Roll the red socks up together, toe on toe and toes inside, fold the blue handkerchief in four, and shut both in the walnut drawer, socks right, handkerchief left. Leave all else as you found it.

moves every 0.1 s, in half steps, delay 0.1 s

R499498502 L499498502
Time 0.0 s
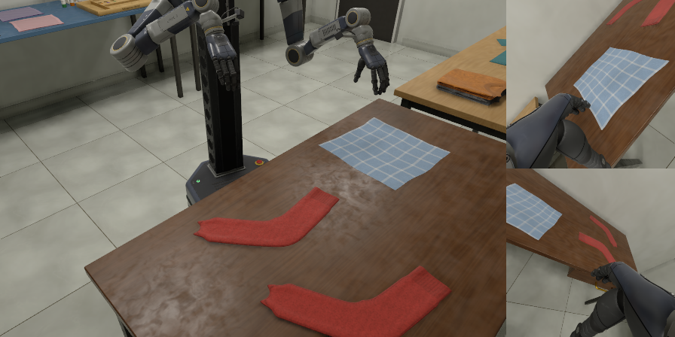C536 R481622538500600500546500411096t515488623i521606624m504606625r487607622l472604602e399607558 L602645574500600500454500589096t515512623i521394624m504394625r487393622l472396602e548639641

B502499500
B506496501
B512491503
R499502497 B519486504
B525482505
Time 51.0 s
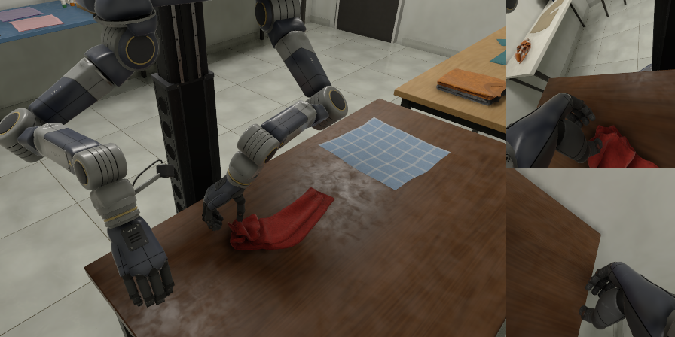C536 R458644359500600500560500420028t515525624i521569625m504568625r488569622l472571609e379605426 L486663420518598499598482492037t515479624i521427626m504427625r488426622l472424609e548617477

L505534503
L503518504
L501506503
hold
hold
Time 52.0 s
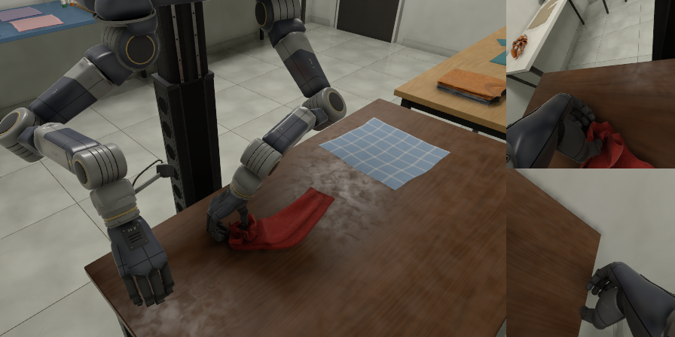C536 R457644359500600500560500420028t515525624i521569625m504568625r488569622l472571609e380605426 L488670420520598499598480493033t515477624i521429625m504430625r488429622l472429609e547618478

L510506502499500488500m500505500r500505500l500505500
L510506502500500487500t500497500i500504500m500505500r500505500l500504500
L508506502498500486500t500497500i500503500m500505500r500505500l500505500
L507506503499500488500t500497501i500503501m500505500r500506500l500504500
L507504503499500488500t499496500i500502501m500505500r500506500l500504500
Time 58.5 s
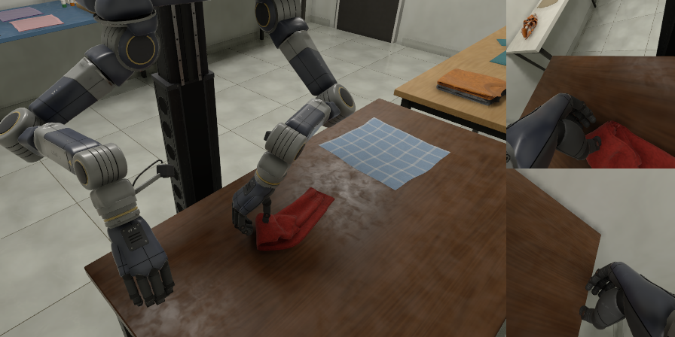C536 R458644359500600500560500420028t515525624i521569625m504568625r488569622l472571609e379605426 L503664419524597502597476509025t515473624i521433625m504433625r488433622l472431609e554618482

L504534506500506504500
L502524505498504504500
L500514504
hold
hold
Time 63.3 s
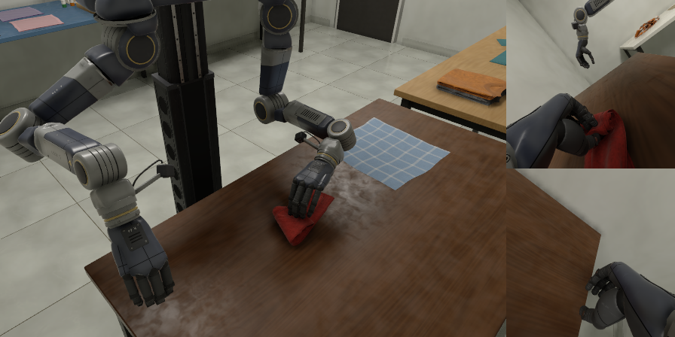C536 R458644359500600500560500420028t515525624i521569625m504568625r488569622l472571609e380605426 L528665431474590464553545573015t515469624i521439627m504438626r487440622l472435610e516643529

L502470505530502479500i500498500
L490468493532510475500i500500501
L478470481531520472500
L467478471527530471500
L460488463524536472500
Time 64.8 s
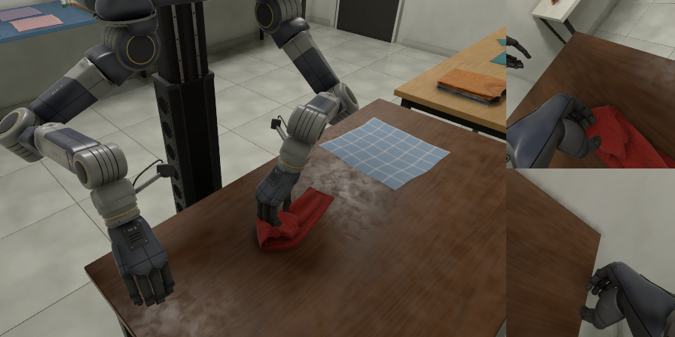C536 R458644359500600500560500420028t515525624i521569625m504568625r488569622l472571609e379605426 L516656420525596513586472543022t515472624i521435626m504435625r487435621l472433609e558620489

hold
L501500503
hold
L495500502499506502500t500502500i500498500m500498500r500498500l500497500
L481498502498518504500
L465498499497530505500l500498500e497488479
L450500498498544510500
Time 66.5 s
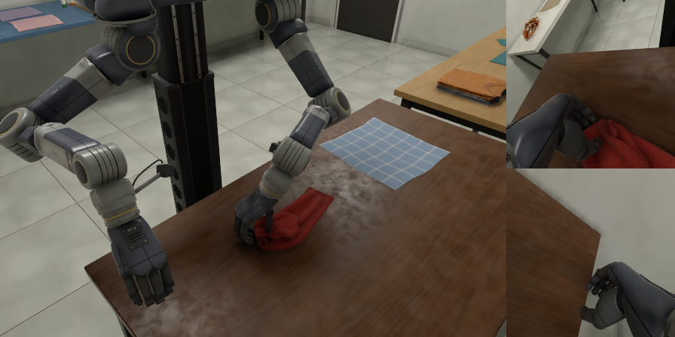C536 R457644359500600500560500420028t515525624i521569625m504568625r488569622l472571609e379605426 L504670419520598502598480509027t515475624i521434625m504433625r487433621l472430609e553621485

Lt501498500
L503506504499500497500t500494500i500505500m500504500r500504500l500505500
L504506502500500491500
L505506503502500486500t500494500m500505500r500504500l500505500
L505506503502500486500t500494499i500505500m500505500r500504500l500505500
L505504504502500487500t500494499i500505500m500505500r500504500l500505500
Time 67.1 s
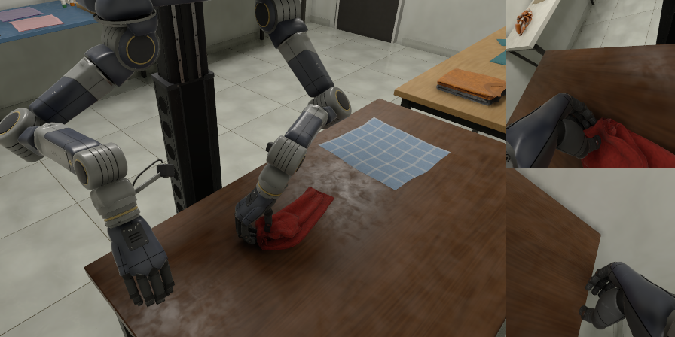C536 R458644359500600500560500420028t515525624i521569625m504568625r488569622l472571609e380605426 L504670419527596503596473509018t515471625i521439625m504437625r487437621l472436609e552620484

L507504503502500487500i500504500m500505500r500505500l500505500
L505504503502500487500t500495500i500505500m500505500r500505500l500505500
L505504503502500487500i500505500m500505500r500505500l500505500
L505504504501498489500t500496500i500505500m500505500r500505500l500505500
L505504504501498494500t500494500i500506500m500505500r500505500l501505500
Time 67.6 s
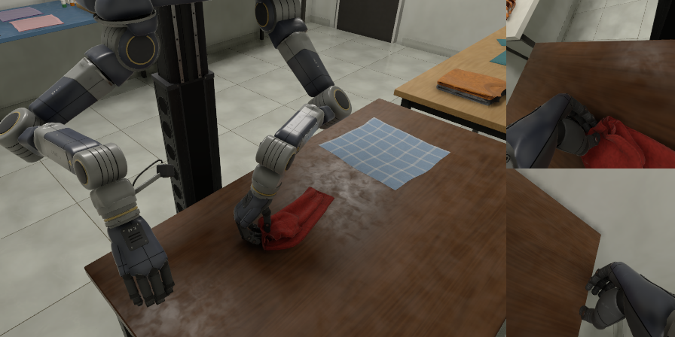C536 R458644359500600500560500420028t515525624i521569625m504568625r488569622l472571609e379605426 L506671419538593504592462508006t515466625i521446626m504445625r487444621l472444609e551618481

L505502504500500496500t500494500i500506499m500506500r500505500l501505500
Lt500498499i500506498m500506499r500505500l500505500
L505492504498494504500t500495499i500503499m500502499r500505500
L508474506495486511500t501489497i499505498m501503498l500502500e519504520
L515456511490478517500t501484496i499507498m501503498e529510538
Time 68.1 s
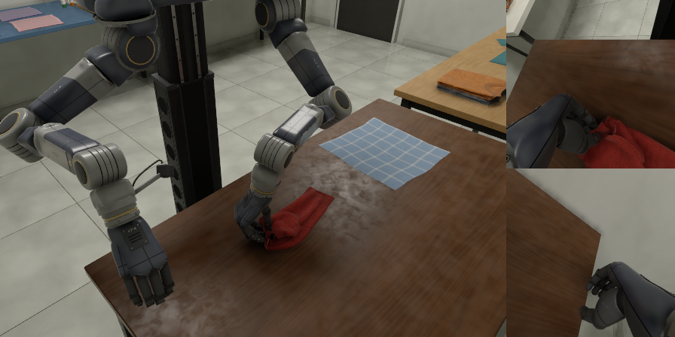C536 R458644359500600500560500420028t515525624i521569625m504568625r488569622l472571609e379605426 L506669419538592504592462512002t515466625i522449626m504449626r487452622l472451609e552618481

L520444518485470522500t501483495i499509497m501504498
L526438524484464525500m500504498
L532438526482460529500
L535442530480458528500
L541448535480458528500
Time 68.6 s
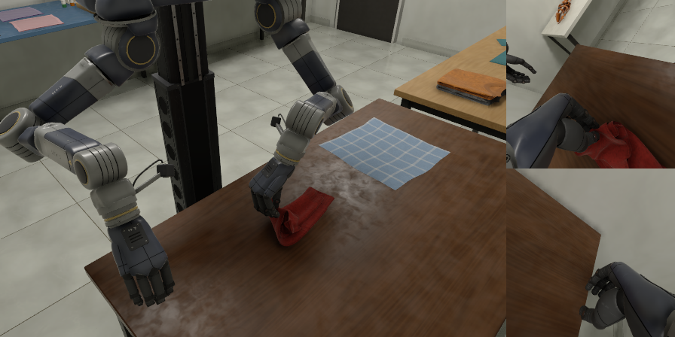C536 R458644359500600500560500420028t515525624i521569625m504568625r488569622l472571609e379605426 L512654424515599498589488545000t514464625i522449626m504449626r487453622l472451609e558625497

L546454539481460531500
L547460540481460531500
L547468542482460529500
L548478543483460527500
L546488539484464524500
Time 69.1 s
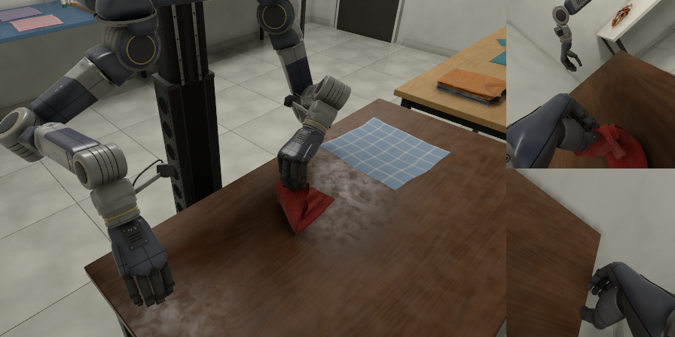C536 R458644359500600500560500420028t515525624i521569625m504568625r488569622l472571609e379605426 L524643433491598480564521574000t514463625i522449626m504449626r487453622l472451609e543638523

L536492532489474519500
L523496522492484512500
hold
hold
hold
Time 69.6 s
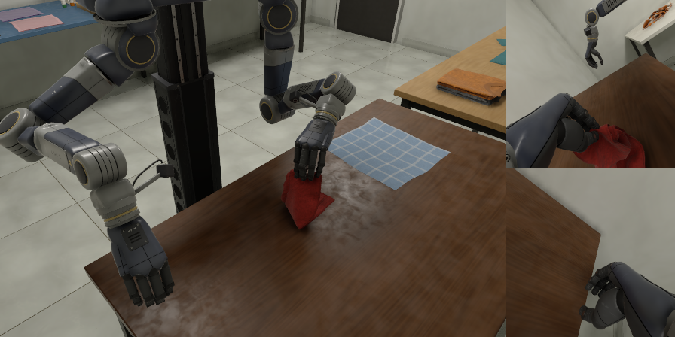C536 R458644359500600500560500420028t515525624i521569625m504568625r488569622l472571609e380605426 L530642438483594470546534582000t513463625i522449626m504449626r487453622l472451609e520643529

hold
hold
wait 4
L505500498504508497500
L512502493509518491500
L518504486513528486500
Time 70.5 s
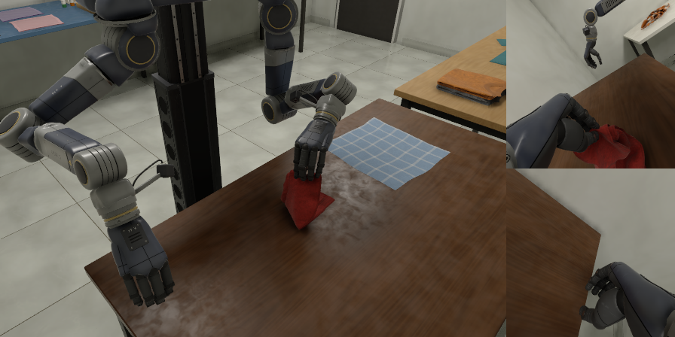C536 R457644359500600500560500420028t515525624i521569625m504568625r488569622l472571609e380605426 L530642438483594472549533581000t513463625i522449626m504449626r487453622l472451609e524642529

L522504482517534484500
L524502478519538483500e635444453
L524502478518540480500e613438443
L521502479518540480500
L521502479517538479500
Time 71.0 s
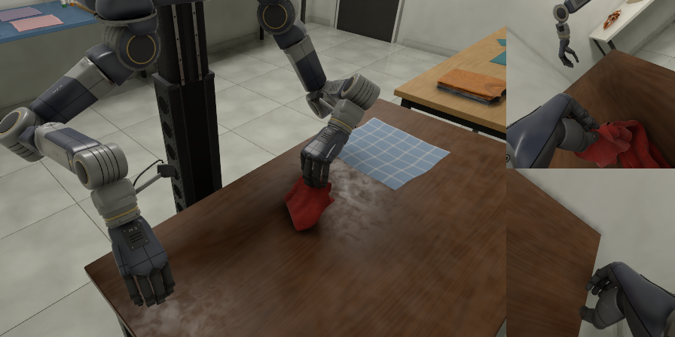C536 R458644359500600500560500420028t515525624i521569625m504568625r488569622l472571609e380605426 L536643433493599491576511564000t514463625i522449626m504449626r487453622l472451609e558631519

L521504479515536478500
L521510479512536475500
L518514480509536471500
L518516480508534469500
L518516480509534467500
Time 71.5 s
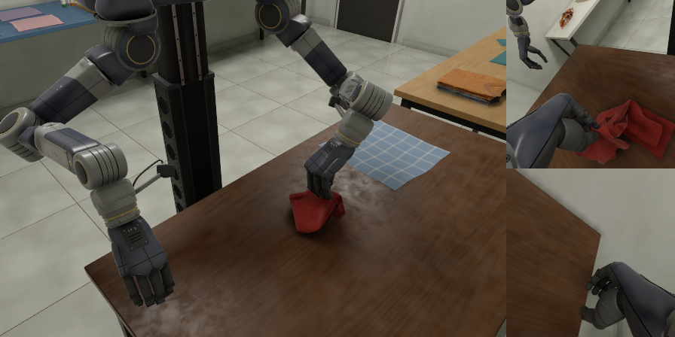C536 R458644359500600500560500420028t515525624i521569625m504568625r488569622l472571609e379605426 L543646427516599504593484534000t514463625i522449626m504449626r487453622l472451609e570616502

L517514482508532469500
L515512487506526474500
L511508490504520482500
L506504496502510490500
hold
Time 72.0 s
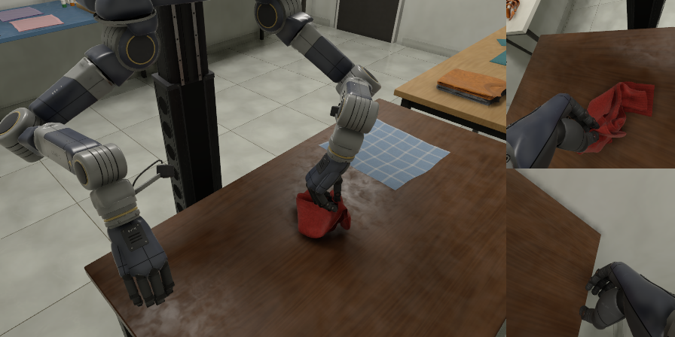C536 R458644359500600500560500420028t515525624i521569625m504568625r488569622l472571609e379605426 L548649422542591503591458506000t514463625i522449626m504449626r487453622l472451609e571607490

hold
hold
hold
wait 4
L500494504498498508500
L499488506498494519500
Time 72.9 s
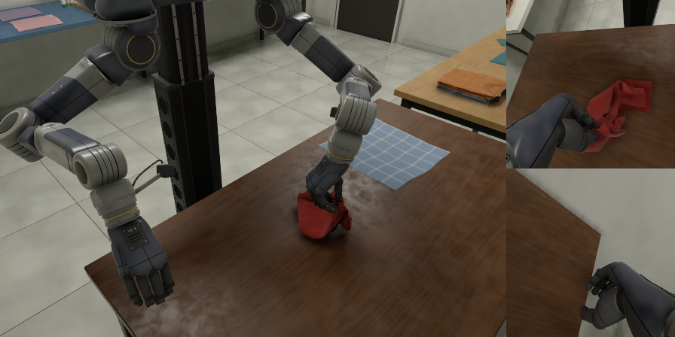C536 R458644359500600500560500420028t515525624i521569625m504568625r488569622l472571609e379605426 L548649422542591503590457506000t514463625i522449626m504449626r487453622l472451609e571607490

L500480509495490529500
L501476512495488535500
L500476513495486539500e504516529
L498478513495484539500e502518529
L498478513493484539500
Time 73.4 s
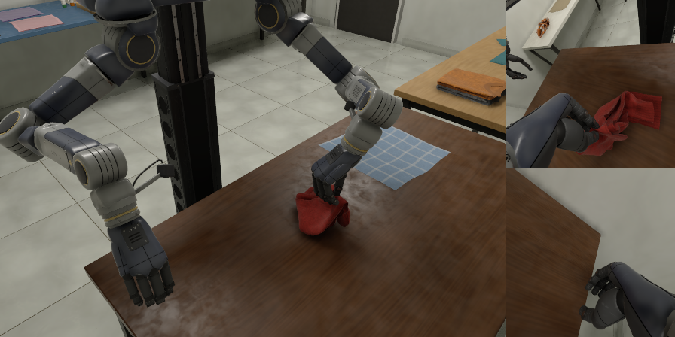C536 R458644359500600500560500420028t515525624i521569625m504568625r488569622l472571609e379605426 L547645424516599502597484516000t514463625i522449626m504449626r487453622l472451609e572611496

L496482514490484540500
L495484515488484539500
L495484515490484535500
L497488512491488529500
L496492509494492522500
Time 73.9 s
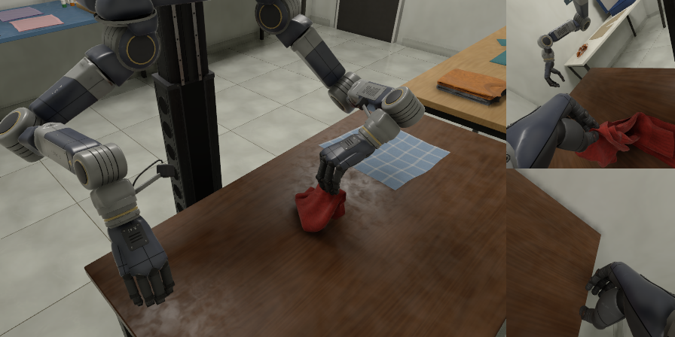C536 R458644359500600500560500420028t515525624i521569625m504568625r488569622l472571609e379605426 L544640427478597492592523531000t513463625i522449626m504449626r487453622l472451609e568621507

L497496505497494512500
hold
hold
hold
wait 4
L504500500502504492500
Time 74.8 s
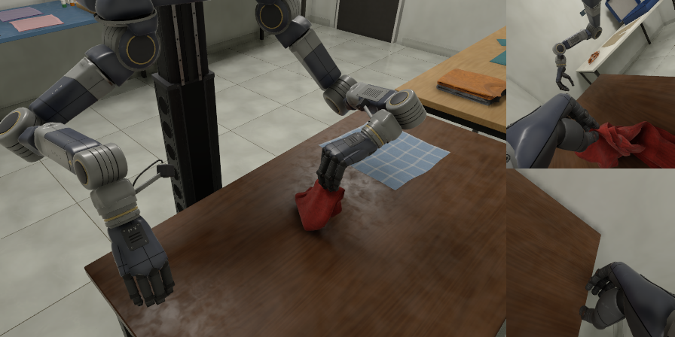C536 R458644359500600500560500420028t515525624i521569625m504568625r488569622l472571609e379605426 L544639427471595489589531533000t513463625i522449626m504449626r487453622l472451609e566623508

L508504497505508480500
L510506494509514471500
L512508493511516463500
L515508492510516460500e526456464
L514510493511518459500
